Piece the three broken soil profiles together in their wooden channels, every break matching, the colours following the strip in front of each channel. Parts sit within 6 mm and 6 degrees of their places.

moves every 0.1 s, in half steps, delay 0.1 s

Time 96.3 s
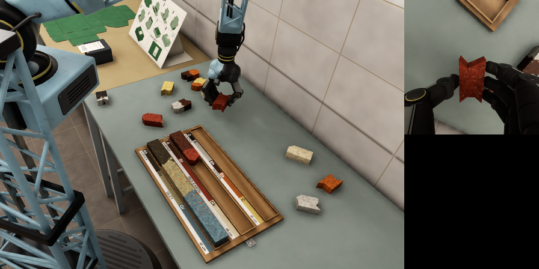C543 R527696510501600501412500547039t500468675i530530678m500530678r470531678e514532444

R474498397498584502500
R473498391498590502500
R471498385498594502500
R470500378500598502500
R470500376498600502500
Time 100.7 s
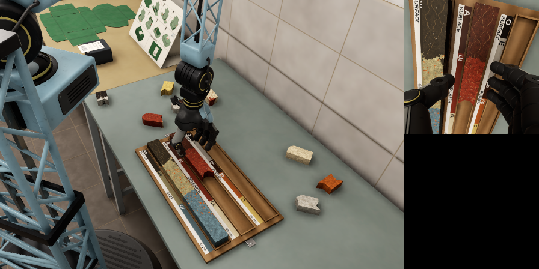C543 R498697450501600500575499566062t500456676i530541678m500542678r470542678e499513457

R430500596500462500500
R430500598500462500500
R428500599500462502500
R428500599500460502500
R428502599500460500500
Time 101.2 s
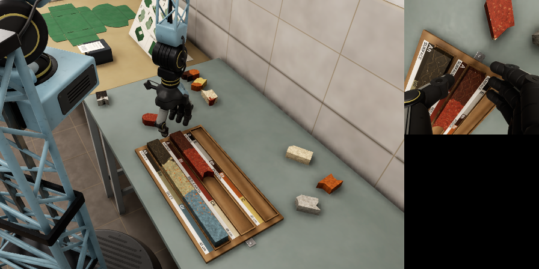C543 R479697476500600500547500588062t500456676i530541678m500542678r470542678e481513483

R433504594502464500500
R437506584502468500500
R454506564500474502500
R467506545500482502500
R482506524500490500500
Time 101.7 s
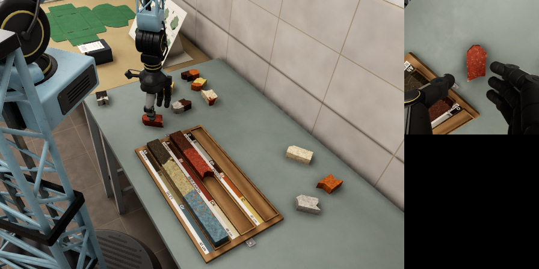C543 R464698498500600500519500598062t500456676i530541678m500542678r470542678e461514501

hold
R500500502
hold
hold
hold
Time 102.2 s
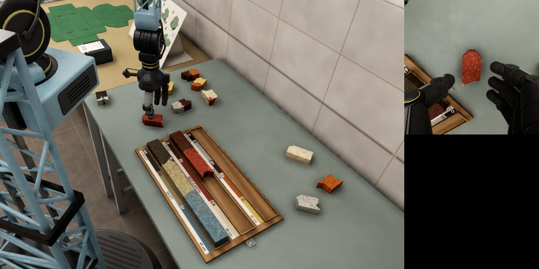C543 R462698500500600500516500599062t500456676i530541678m500542678r470542678e458514503

R500524498t500502500i500498500m500498500r500498500
R502548498502498500500t500506500i500495500m500494500r500494500
R502556500t500509500i500491500m500491500r500491500
R500548500t500511500i500489500m500489500r500489500
R498534500500500500500t500503500i500499500m500498500r500498500
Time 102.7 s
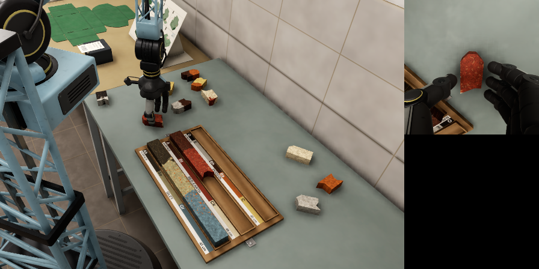C543 R463708500500600500515500599049t500462676i530535678m500535678r470535678e460523507

R498520500t500510498i500495499m500495499r500495499
Rt500502500i500498500m500499500r500498500
Rt500503500i500499500m500498500
Rt500509498i500496499m500494499r500496499
Rt500517495i500492498m500490498r500492498
R500498500t500515495m500491498r500493498
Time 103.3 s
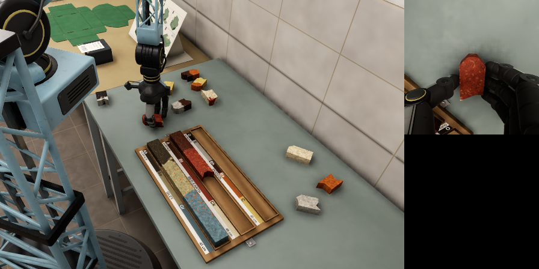C543 R462711500500600500515500599040t500468676i530531678m500532678r470530678e461528509

R500480500t500514496i500492499m500490498r500493499
R502460498t500512497
R505446494500502500500t500510498i500494499m500492498r500495499
R510444485500504500500t500508498i500496499m500493498r500496499
R525450466500510500500
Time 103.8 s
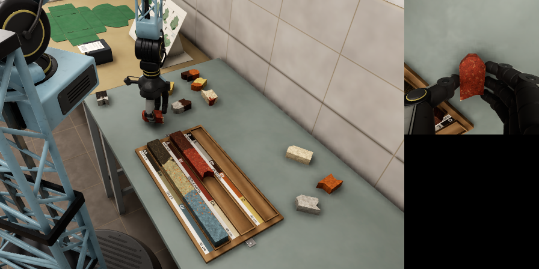C543 R463704500500600500516500599039t500469676i530530678m500531678r470529678e460521506

R540460444500518502500
R554476423500524502500
R563492408500528500500
R568500402500530500500
R568500402500530500500
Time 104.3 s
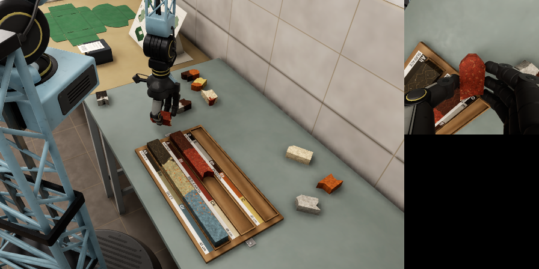C543 R474696484500600501533499594039t500468676i530530678m500531678r470529678e473512491

R568500402500530500500
R566500402500530500500
R566498404498530500500
R565498406498530500500
R565500408500528500500
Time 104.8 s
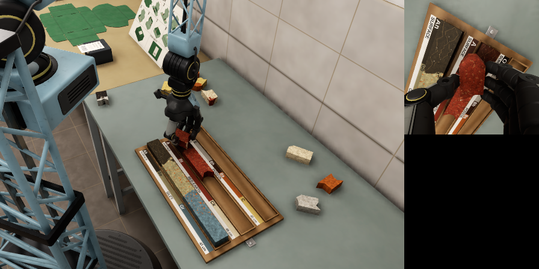C543 R492696457500600501558500582039t500468676i530530678m500531678r470529678e494513466

R563500408500528500500
R563498408500528500500
R563498410500528500500
R559502413500528500500
R554504421500526500500
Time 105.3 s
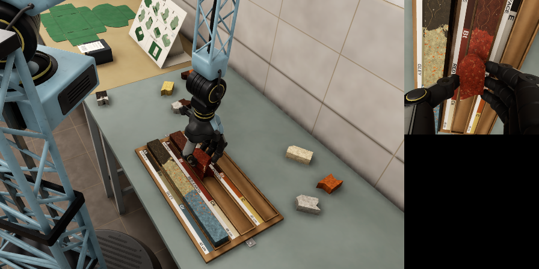C543 R507696435500600501575500566039t500468676i530530678m500531678r470529678e507512435

R542506440500518500500
R530506459500512498500t500507498m500494499r500497499
R514504479500508498500
hold
R500500500500500500500
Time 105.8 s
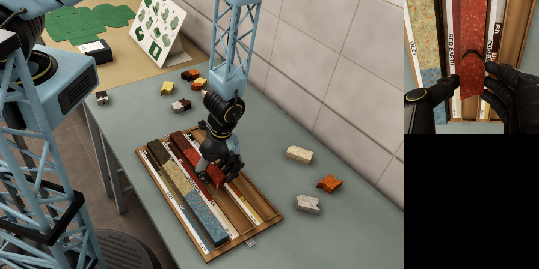C543 R519698418500600501586500551040t500468676i530530678m500531678r470529678e511514417

hold
hold
R496512502
R493532505500502500500
R495540506
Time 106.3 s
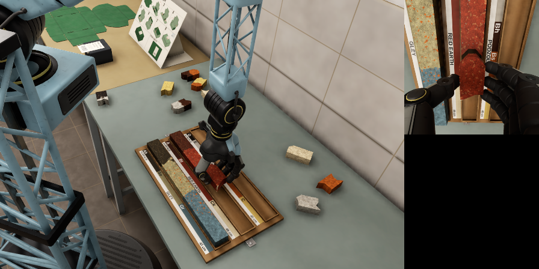C543 R519699418500600501586500551040t500468676i530530678m500531678r470529678e511515417

R498534504
R498524502
R496520502
R498514504
R497508506
